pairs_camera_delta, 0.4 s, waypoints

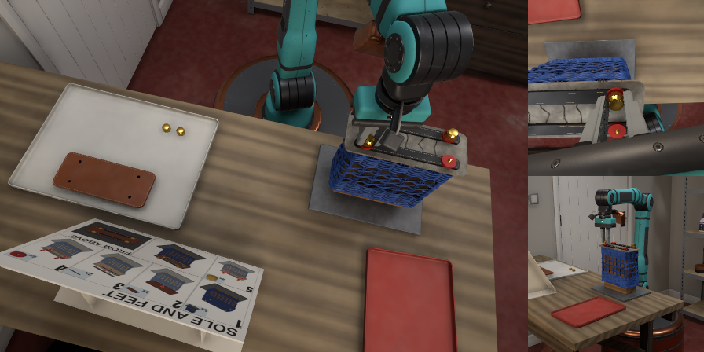R 196 -70 648, -4 40 91, -100 -5 -3, 21. Base. Camera 826, 5 -40 -91

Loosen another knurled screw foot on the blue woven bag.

position x=+0 y=+0 z=+0 rotation rx=-1.5 ry=+14.2 rz=+32.2 grip=+10 | base forward=+0 left=+0 turn_left=+0.0
